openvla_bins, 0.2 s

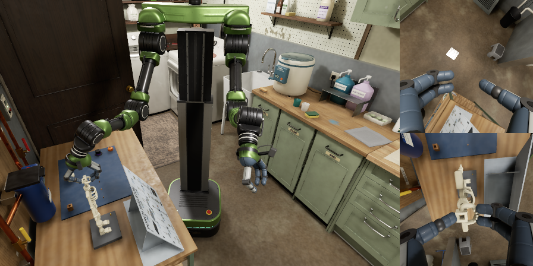R -477 203 964, -1 82 57, 88 -26 40, 29, tips 0 -23 128, 12 23 130, -12 23 130. L 186 179 735, 26 96 10, -54 23 -81, 40, tips 0 29 129, 12 -28 131, -12 -28 130. Base. Camera 1069, 2 -83 -55

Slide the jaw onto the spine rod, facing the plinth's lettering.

128 130 129 128 128 128 28 128 128 128 128 128 128 128 128 128 128 128 128 128 128 128 81 128 128 128 128 128 128 128 128 128 128 128 128
